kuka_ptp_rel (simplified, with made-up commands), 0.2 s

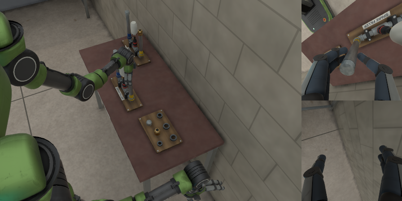R joints 0 8 92 0 -106 9, 582 -235 1008, 55 -11 -83, 82 -13 56, 126, tips 0 -75 146, 12 74 147, -12 74 147. L joints 33 28 57 -13 -58 -152, 557 545 956, -9 -16 -98, 54 82 -18, 23, tips 0 22 144, 12 -18 146, -12 -18 147. Torso joints 831. Base. Camera 214 -511 2129, 26 58 -78, 90 -43 -1

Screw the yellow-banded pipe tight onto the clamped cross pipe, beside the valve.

L: PTP_REL {A1 -0.93, A2 2.00, A3 -3.23, A4 -8.17, A5 -8.79, A6 25.39}
L: GRIP(27.1)
L: SET_thumb({thumb_x 0.0, thumb_y 1.2, thumb_z 0.1})
L: SET_middle({middle_x 0.0, middle_y -1.4, middle_z 0.0})
